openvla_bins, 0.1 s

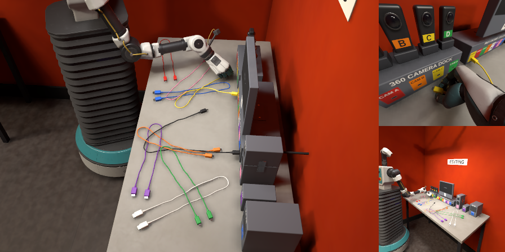R 195 -265 1710, 46 33 83, 57 60 -56, 7, tips 15 30 124, 16 61 126, 6 43 74, -9 40 66, -21 39 60. Base. Camera 1089, 0 -68 -73

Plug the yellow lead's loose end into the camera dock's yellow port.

128 128 128 128 128 128 0 128 130 128 129 126 127 128 128 128 128 128 128 128 128 128 128 128 128
